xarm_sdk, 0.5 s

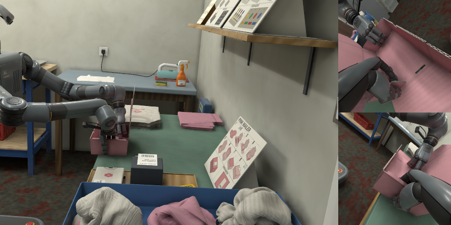R 592 -127 23, -1 3 -100, -3 100 3, 5, tips 15 41 123, 25 61 124, 6 63 123, -14 64 120. L 626 111 25, 21 18 -96, -8 98 16, 29, tips 16 -30 123, 23 -44 115, 6 -107 122, -13 -43 108. Base. Camera 848 -1641 626, 1 97 -26, 100 1 8
right.set_servo_cartesian([592.2, -126.7, 23.3, 178.3, -0.4, -178.1])
right.set_gripper_position(40)
right.move_thumb(15.0, 40.8, 122.8)
right.move_index(24.7, 60.6, 124.1)
right.move_middle(5.6, 63.0, 122.6)
right.move_ring(-14.1, 63.6, 120.3)
left.set_servo_cartesian([626.0, 111.1, 24.7, 170.4, 12.5, -177.5])
left.set_gripper_position(253)
left.move_thumb(16.3, -30.3, 122.8)
left.move_index(23.4, -43.8, 115.5)
left.move_middle(5.6, -106.8, 121.9)
left.move_ring(-12.5, -43.4, 108.2)
base.move(0.0, 0.0, 0.0)

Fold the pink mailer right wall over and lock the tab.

right.set_servo_cartesian([593.3, -124.2, 19.9, 158.3, -0.1, -177.5])
right.set_gripper_position(1)
right.move_thumb(19.1, 59.3, 115.2)
right.move_index(23.7, 50.6, 120.6)
right.move_middle(5.6, 62.1, 122.7)
right.move_ring(-14.3, 62.4, 119.9)
left.set_servo_cartesian([626.7, 114.3, 10.8, 168.9, 11.4, -177.1])
left.set_gripper_position(119)
left.move_thumb(20.0, -43.5, 119.6)
left.move_index(22.6, -38.5, 112.2)
left.move_middle(5.6, -111.2, 122.3)
left.move_ring(-12.6, -39.6, 106.6)
